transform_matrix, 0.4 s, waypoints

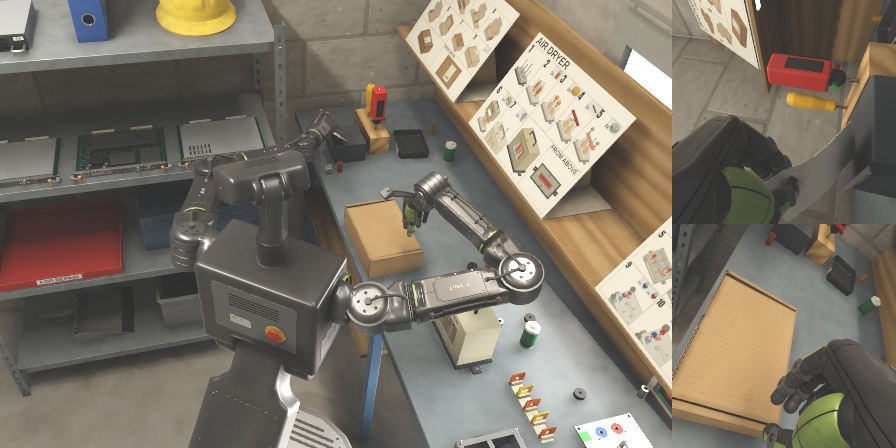R 420 -194 1019, -8 -4 -100, 90 44 -9, 17, tips 15 31 124, 21 62 125, 4 63 125, -13 63 122, -27 65 109. L 787 215 996, 71 47 -52, -70 50 -51, 0, tips 17 -47 121, 21 -58 124, 4 -52 124, -12 -49 120, -27 -55 109. Base. Camera -787 -448 2121, 69 26 -67, 39 -92 4
right matrix: -0.437 0.896 -0.083 0.420 0.899 0.435 -0.037 -0.194 0.003 -0.090 -0.996 1.019; gripper: 0.017; thumb: 0.015 0.031 0.124; index: 0.021 0.062 0.125; middle: 0.004 0.063 0.125; ring: -0.013 0.063 0.122; little: -0.027 0.065 0.109
left matrix: -0.017 -0.701 0.713 0.787 -0.725 0.499 0.474 0.215 -0.689 -0.509 -0.517 0.996; gripper: 0.000; thumb: 0.017 -0.047 0.121; index: 0.021 -0.058 0.124; middle: 0.004 -0.052 0.124; ring: -0.012 -0.049 0.120; little: -0.027 -0.055 0.109
base: 0.000 0.000 0.000

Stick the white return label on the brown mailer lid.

right matrix: -0.437 0.896 -0.081 0.421 0.899 0.435 -0.038 -0.195 0.001 -0.090 -0.996 1.018; ring: -0.013 0.064 0.121
left matrix: -0.008 -0.675 0.738 0.734 -0.736 0.504 0.453 0.183 -0.677 -0.539 -0.500 1.041; thumb: 0.009 -0.067 0.109; index: 0.020 -0.041 0.116; middle: 0.005 -0.042 0.117; ring: -0.011 -0.048 0.120
